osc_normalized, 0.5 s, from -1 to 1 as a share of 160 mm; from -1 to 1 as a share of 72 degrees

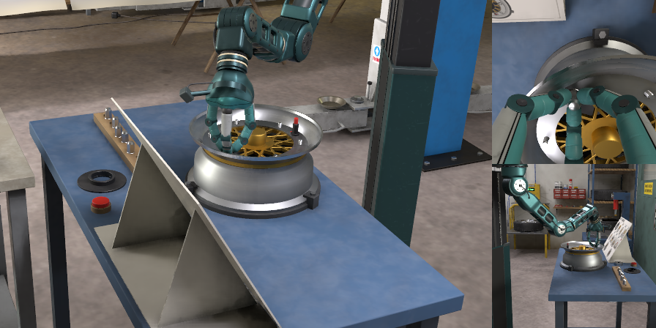R 310 512 127, 0 0 -100, -9 -100 0, 9, tips 0 -12 152, 11 6 152, -11 7 152. Base. Camera 264 2001 813, 1 -90 -44, -100 -3 4

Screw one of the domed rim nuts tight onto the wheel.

[0.112, -0.089, 0.249, 0.072, -0.041, 0.030, 0.84, 0.000, -0.095, 0.036, 0.109, 0.061, 0.054, -0.109, 0.065, 0.057, 0.000, 0.000, 0.000]
